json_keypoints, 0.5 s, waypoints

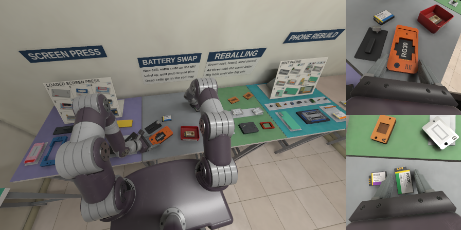R 543 -356 21, 11 -53 -84, -98 -19 -1, 57. L 339 42 22, 35 -68 -64, -89 -45 0, 77. Base. Camera 14 -16 737, 57 -12 -81, -21 -98 0
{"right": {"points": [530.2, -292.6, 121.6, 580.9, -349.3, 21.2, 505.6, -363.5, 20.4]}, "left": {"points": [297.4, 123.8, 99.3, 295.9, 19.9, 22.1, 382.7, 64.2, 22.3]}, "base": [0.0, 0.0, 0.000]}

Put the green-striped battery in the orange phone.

{"right": {"points": [530.2, -292.6, 121.6, 569.6, -351.4, 21.1, 516.9, -361.3, 20.5]}, "left": {"points": [297.9, 123.4, 99.3, 301.1, 22.1, 21.7, 378.9, 61.2, 22.8]}, "base": [-0.3, -0.5, 0.001]}
